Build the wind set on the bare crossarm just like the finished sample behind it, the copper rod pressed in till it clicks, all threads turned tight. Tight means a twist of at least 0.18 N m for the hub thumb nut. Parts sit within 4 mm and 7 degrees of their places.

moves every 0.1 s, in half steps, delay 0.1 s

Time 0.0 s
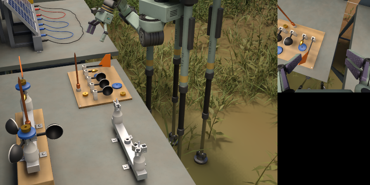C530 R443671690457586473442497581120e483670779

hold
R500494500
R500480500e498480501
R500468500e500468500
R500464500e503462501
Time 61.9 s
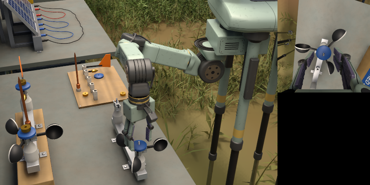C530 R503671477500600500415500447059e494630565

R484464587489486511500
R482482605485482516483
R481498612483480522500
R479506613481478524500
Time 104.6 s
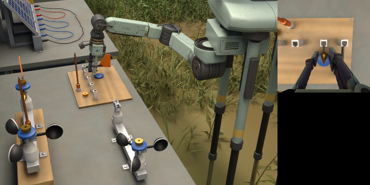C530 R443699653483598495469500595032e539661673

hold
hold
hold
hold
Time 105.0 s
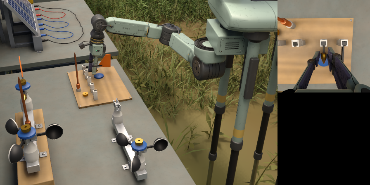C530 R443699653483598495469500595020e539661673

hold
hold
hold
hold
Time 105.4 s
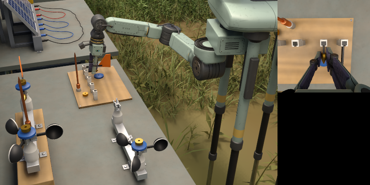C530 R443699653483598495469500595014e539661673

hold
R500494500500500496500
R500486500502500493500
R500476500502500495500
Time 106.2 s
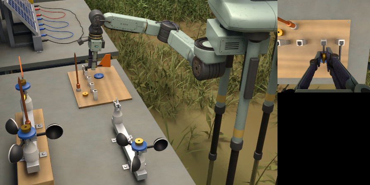C530 R443692653486599496469500595014e537656671

R521440438504520505500e506470498
R525448424506526510500e511474500
R526458422506530515500e513476501
R526466422503532518500e511482502
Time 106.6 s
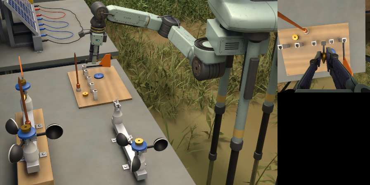C530 R446680642481598501482495598014e538649671

R525470420499532520500e509484501
R526472417495532521500
R526474417493530520500
R527476415488530520500
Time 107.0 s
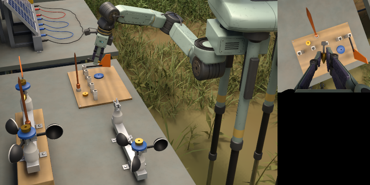C530 R452673625468594508506494600014e540645671

R527478413483528517500
R527480413480528514500
R528482412478528510500
R529484408475528507500
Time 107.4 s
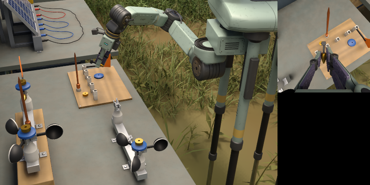C530 R458668607457590506527506596014e538641669

R530484409475528503500
R530486409475528497500
R531486407474528493500
R530490411477528490500e455474460
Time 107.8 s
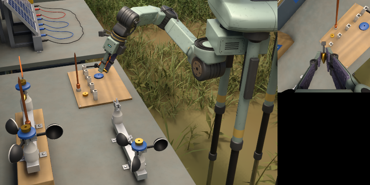C530 R464665587456590500546523586014e532635664

R530490411479530484500e448470449
R529494414486530480500
R531494413490530478500
R530496416494530479500e446466426
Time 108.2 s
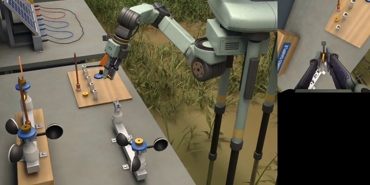C530 R470663568465593496565528570014e521629653

R529498420498530477500e435488420
R528502421502530478500e437488413
R528506421507530478500
R529508425510528481500
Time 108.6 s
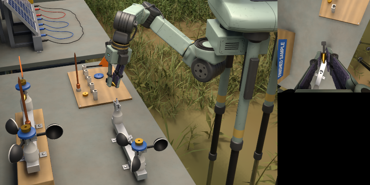C530 R477662551480598500583517553014e509623636

R528510427511528483500
R524518433510524488500
R520526441508520493500
R514530458503512497500
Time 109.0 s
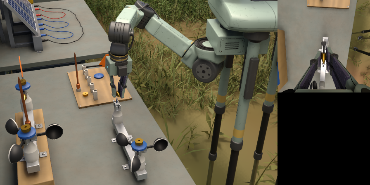C530 R482665536493599511593502536014e502617617

R509530477
R503520492500500500500
R501508497500500500500
hold
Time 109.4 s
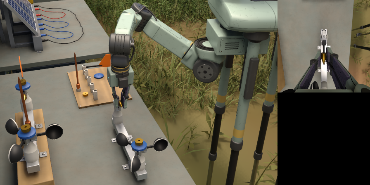C530 R484671530495599513595500531014e500617611

hold
R500516506
R500530511498500501500e493520515
R499526509
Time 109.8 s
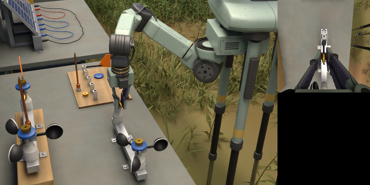C530 R485672530495599513595500531014e500618611

R499514503
R499510498
R500512500
hold
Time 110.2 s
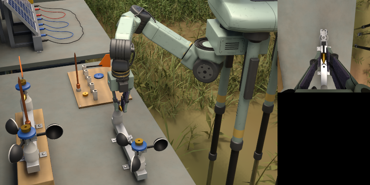C530 R484676531495599513595501531014e499620613

R500502500
hold
R500500500
R500502500
R500506500499500498500
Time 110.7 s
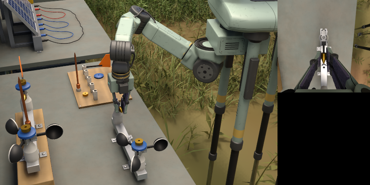C530 R484677531495599513595501531014e499621613

R502510499497498499500
R500512500
R500512500
R500508500
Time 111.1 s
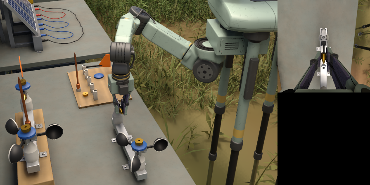C530 R484679531495599511595501532014e498622614

R500504500500500500514
R500502500
hold
hold
